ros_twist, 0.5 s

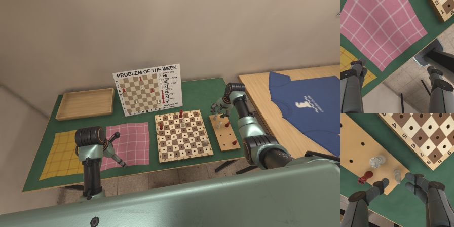R 542 -384 92, 4 5 -100, 71 70 6, 34, tips 0 -26 146, 12 25 146, -12 25 147. L 346 232 158, 0 0 -100, -72 -70 0, 126, tips 0 75 145, 12 -74 147, -12 -74 147. Base. Head -9 57. Camera 122 -11 829, 53 -8 -84, -15 -99 0

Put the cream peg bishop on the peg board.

right_twist: {linear: {x: 0.000, y: -0.001, z: -0.031}, angular: {x: 0.00, y: 0.00, z: 0.00}}
right_gripper: {position: 0.033}
right_thumb: {thumb_x: 0.000, thumb_y: 0.006, thumb_z: 0.000}
right_index: {index_x: 0.000, index_y: -0.005, index_z: -0.001}
right_middle: {middle_x: 0.000, middle_y: -0.004, middle_z: -0.001}
left_twist: {linear: {x: 0.000, y: 0.000, z: 0.000}, angular: {x: 0.00, y: 0.00, z: 0.00}}
left_gripper: {position: 0.126}
left_thumb: {thumb_x: 0.000, thumb_y: 0.000, thumb_z: 0.000}
left_index: {index_x: 0.000, index_y: 0.000, index_z: 0.000}
left_middle: {middle_x: 0.000, middle_y: 0.000, middle_z: 0.000}
cmd_vel: {linear: {x: 0.000, y: 0.000}, angular: {z: 0.000}}
head: {pan: 0.00, tilt: 0.00}
